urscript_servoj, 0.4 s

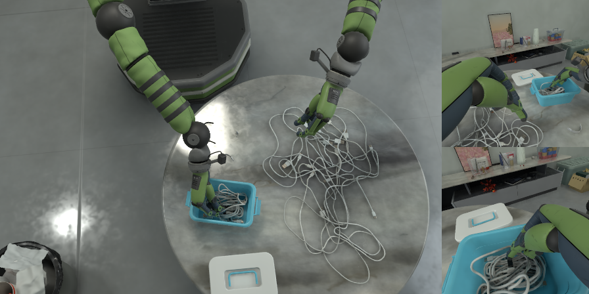R joints -11 98 23 33 73 -33 -51, 904 113 531, 36 47 -81, 79 -61 0, 0, tips 17 40 145, 14 48 145, 7 34 70. L joints 67 68 73 92 111 -25 -169, 731 353 699, 16 -50 -85, -97 9 -23, 8, tips 17 -25 146, 15 -63 144, 6 -34 82. Torso joints 274. Camera 1185 122 1777, -36 1 -93, 9 100 -3
servoj([-0.1878, 1.7056, 0.4098, 0.5814, 1.2728, -0.5837, -0.8933]) # right
rq_move(255) # right
set_thumb([0.017, 0.040, 0.145]) # right
set_index([0.014, 0.048, 0.145]) # right
set_middle([0.007, 0.034, 0.070]) # right
servoj([1.1766, 1.1926, 1.2786, 1.6141, 1.9454, -0.4374, -2.9442]) # left
rq_move(238) # left
set_thumb([0.017, -0.025, 0.146]) # left
set_index([0.015, -0.063, 0.144]) # left
set_middle([0.006, -0.034, 0.082]) # left
set_torso([0.274])

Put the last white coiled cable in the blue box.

servoj([-0.1903, 1.7174, 0.4097, 0.5638, 1.2736, -0.5827, -0.8950]) # right
set_thumb([0.018, 0.074, 0.137]) # right
set_index([0.021, 0.015, 0.125]) # right
set_middle([0.007, 0.034, 0.068]) # right
set_thumb([0.015, -0.019, 0.145]) # left
set_index([0.015, -0.062, 0.144]) # left
set_middle([0.006, -0.034, 0.083]) # left
